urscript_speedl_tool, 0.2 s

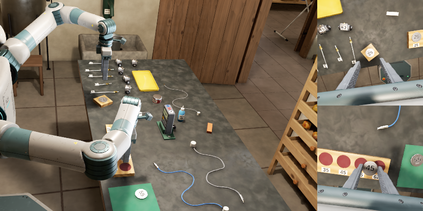R -9 1014 1103, 0 100 0, 23 0 -97, 49. L -164 890 1565, 0 100 0, 22 0 -98, 64. Camera 1072, 8 56 83, 99 -13 0

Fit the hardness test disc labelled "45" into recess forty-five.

speedl(in_tool([0.007, -0.216, -0.002, 0.00, 0.00, 0.00]), a=5) # right
rq_move(173) # right
speedl(in_tool([0.001, -0.002, 0.001, 0.00, 0.00, 0.00]), a=5) # left
rq_move(127) # left
